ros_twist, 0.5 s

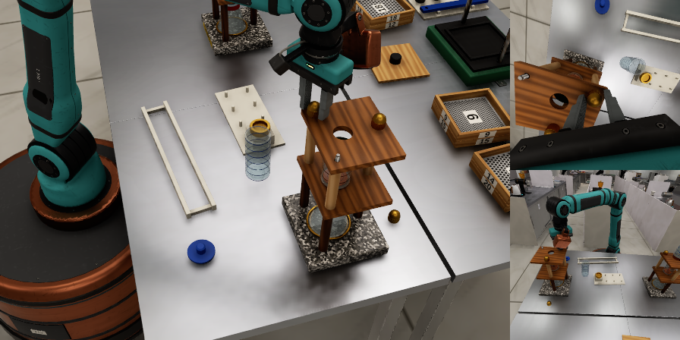R 402 -591 314, 0 0 -100, -18 98 0, 33. Base. Camera -143 -1150 1008, 39 54 -75, 81 -59 0

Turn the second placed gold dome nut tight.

twist: {linear: {x: -0.001, y: -0.001, z: 0.000}, angular: {x: 0.00, y: 0.00, z: 2.02}}
gripper: {position: 0.033}
cmd_vel: {linear: {x: 0.000, y: 0.000}, angular: {z: 0.000}}
